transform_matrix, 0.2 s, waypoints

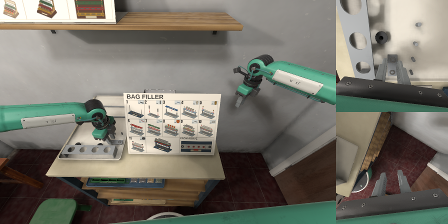R 616 -418 158, 1 0 -100, 53 -85 0, 27. L 533 251 37, 0 0 -100, 96 -27 0, 22. Base. Camera 136 -7 627, 69 -6 -72, -8 -100 0
right matrix: 0.846 0.533 0.008 0.616 0.533 -0.846 0.002 -0.418 0.007 0.003 -1.000 0.158; gripper: 0.027
left matrix: 0.265 0.964 -0.004 0.533 0.964 -0.265 -0.004 0.251 -0.005 -0.003 -1.000 0.037; gripper: 0.022
base: 0.000 0.000 0.000

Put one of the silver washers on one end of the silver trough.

right matrix: 0.846 0.533 0.008 0.616 0.533 -0.846 0.001 -0.418 0.007 0.003 -1.000 0.159
left matrix: 0.581 0.814 0.001 0.534 0.814 -0.581 0.005 0.251 0.005 -0.003 -1.000 0.037
base: 0.000 -0.001 0.000
